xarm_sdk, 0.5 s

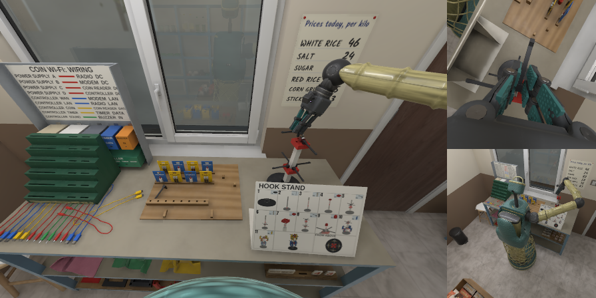R 735 -306 400, -7 34 -94, 98 20 0, 13. Base. Camera 136 0 772, 78 1 -63, 1 -100 0
arm.set_servo_cartesian([734.8, -305.8, 399.5, -179.9, -20.3, 101.6])
arm.set_gripper_position(98)
base.move(0.0, 0.0, 0.0)

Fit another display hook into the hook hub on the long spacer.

arm.set_servo_cartesian([734.0, -309.4, 385.4, -179.9, -20.4, 101.7])
arm.set_gripper_position(1)
